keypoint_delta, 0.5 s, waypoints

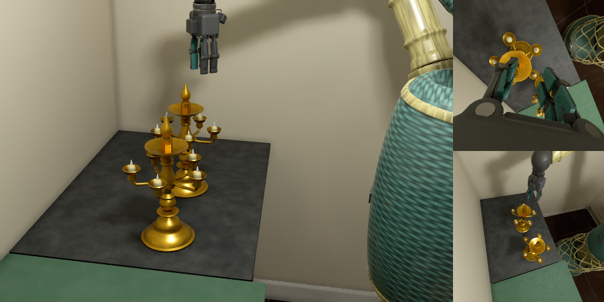R -53 367 1389, 0 100 0, 53 -1 -85, 47. Camera 772, 1 42 91, 100 -3 0

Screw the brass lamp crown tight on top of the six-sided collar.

R570492490500500500500499500
